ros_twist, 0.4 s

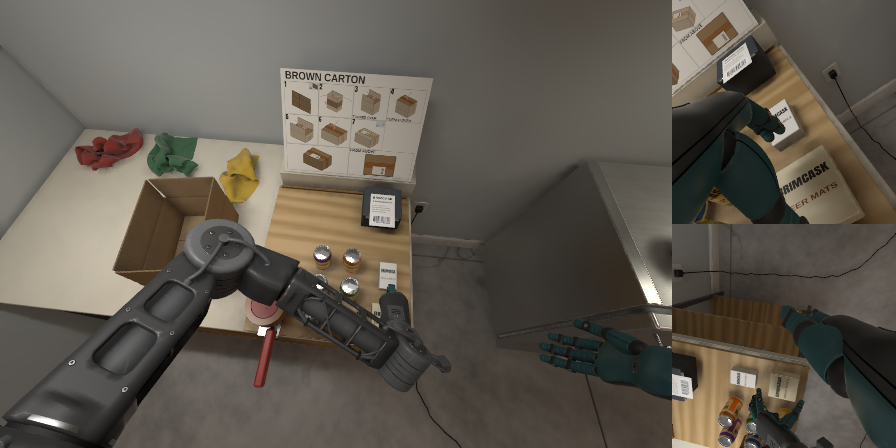R 349 -333 1128, 42 85 -31, -6 -32 -95, 30, tips 56 103 75, 27 143 97, 5 153 102, -18 145 97. L 358 -110 887, 0 0 -100, -100 -7 0, 96, tips 15 12 123, 24 -106 124, 7 -106 126, -10 -40 66. Base. Head 10 62. Camera 223 11 1598, 46 8 -88, 17 -98 0

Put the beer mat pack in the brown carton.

right_twist: {linear: {x: 0.000, y: 0.000, z: 0.000}, angular: {x: 0.00, y: 0.00, z: 0.00}}
right_gripper: {position: 0.029}
right_thumb: {thumb_x: 0.000, thumb_y: 0.000, thumb_z: 0.000}
right_index: {index_x: 0.000, index_y: 0.000, index_z: 0.000}
right_middle: {middle_x: 0.000, middle_y: 0.000, middle_z: 0.000}
right_ring: {ring_x: 0.000, ring_y: 0.000, ring_z: 0.000}
left_twist: {linear: {x: -0.005, y: 0.002, z: -0.038}, angular: {x: 0.00, y: 0.00, z: 0.00}}
left_gripper: {position: 0.096}
left_thumb: {thumb_x: 0.000, thumb_y: 0.000, thumb_z: 0.000}
left_index: {index_x: 0.000, index_y: 0.000, index_z: 0.000}
left_middle: {middle_x: 0.000, middle_y: 0.000, middle_z: 0.000}
left_ring: {ring_x: 0.000, ring_y: 0.000, ring_z: 0.000}
cmd_vel: {linear: {x: 0.000, y: 0.000}, angular: {z: 0.000}}
head: {pan: 0.00, tilt: 0.00}
